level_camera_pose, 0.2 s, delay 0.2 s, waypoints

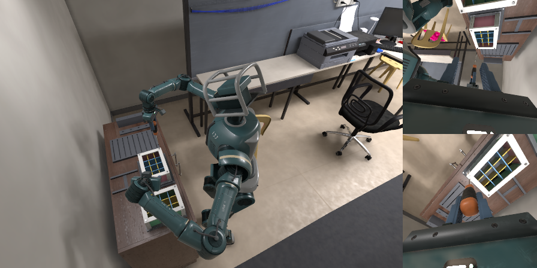R -281 866 896, 1 100 0, -20 0 -98, 29. L -218 815 513, 4 71 71, -100 0 5, 46. Base. Camera 1975, 0 72 69, 100 1 0
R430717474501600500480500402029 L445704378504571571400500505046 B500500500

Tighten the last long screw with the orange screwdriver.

R430724474501600500504500400000 L445704378503571571400500504046
